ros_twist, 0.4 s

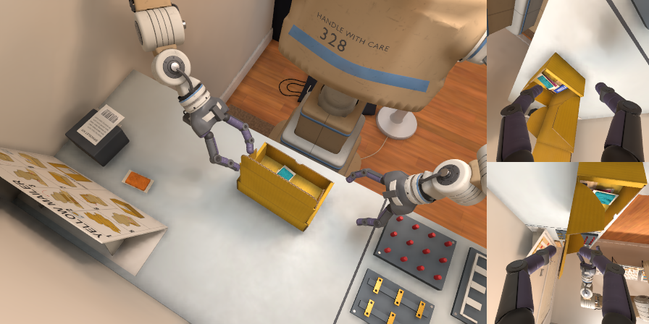R 445 -114 233, 13 74 -66, -99 7 -11, 37, tips 0 -27 146, 0 26 147. L 367 160 139, 11 -47 -88, 74 63 -24, 87, tips 0 53 147, 0 -50 148. Base. Camera 704 33 873, -36 -20 -91, -50 87 1

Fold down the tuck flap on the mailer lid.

right_twist: {linear: {x: 0.009, y: 0.067, z: 0.043}, angular: {x: -0.39, y: -0.13, z: -0.05}}
right_gripper: {position: 0.022}
right_thumb: {thumb_x: 0.000, thumb_y: 0.019, thumb_z: -0.001}
right_index: {index_x: 0.000, index_y: -0.023, index_z: -0.001}
left_twist: {linear: {x: 0.082, y: 0.013, z: -0.072}, angular: {x: -0.78, y: -0.73, z: -1.39}}
left_gripper: {position: 0.126}
left_thumb: {thumb_x: 0.000, thumb_y: 0.068, thumb_z: -0.034}
left_index: {index_x: 0.000, index_y: -0.073, index_z: -0.033}
cmd_vel: {linear: {x: 0.000, y: 0.000}, angular: {z: 0.000}}
